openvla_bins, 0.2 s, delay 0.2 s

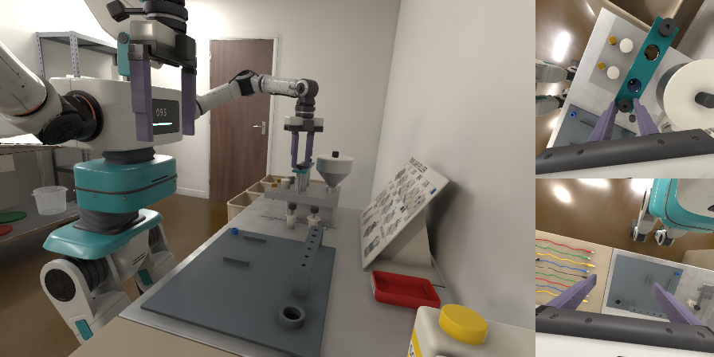R -179 -86 505, -6 97 24, 22 -22 95, 128. L 117 -50 992, -5 97 24, 95 -3 31, 39. Base. Camera 394, 6 -97 -24

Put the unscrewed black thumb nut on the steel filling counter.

128 128 128 128 128 128 255 128 128 128 123 214 149 79 128 128 128
